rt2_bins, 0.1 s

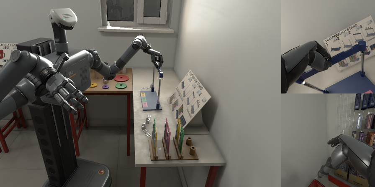R 393 -375 442, 75 11 -65, 45 -80 39, 96, tips 17 -13 122, 29 106 123, 6 107 125, -18 107 121. L 483 470 289, 24 -16 -96, -92 -34 -18, 0, tips 16 -38 123, 24 -54 125, 6 -53 125, -13 -42 57. Base. Camera 723 -864 772, -23 85 -47, 96 28 3

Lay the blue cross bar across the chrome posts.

0 128 128 128 128 128 128 0 128 128 128 128 128 128 128 128 128 128 128 128 126 128 127 126 129 128 254 128 128 128 128 128 128 128 128 128 128 128 128 128 128 128
